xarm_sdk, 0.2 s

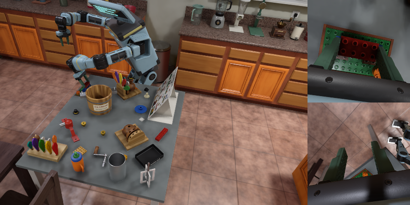R 541 -257 282, 0 -1 -100, -95 -31 0, 44. L 482 124 80, -35 31 -89, 67 74 -1, 63. Base. Camera 785 1766 1202, -40 -67 -63, -88 47 7
right.set_servo_cartesian([540.7, -256.8, 282.4, 179.7, -0.4, -72.1])
right.set_gripper_position(338)
left.set_servo_cartesian([482.1, 123.7, 80.1, -179.7, -27.6, 137.8])
left.set_gripper_position(484)
base.move(0.0, 0.0, 0.0)

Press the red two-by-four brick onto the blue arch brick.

left.set_servo_cartesian([483.2, 125.7, 77.1, -179.6, -27.7, 137.9])
left.set_gripper_position(407)
base.move(0.1, 0.0, 0.0)
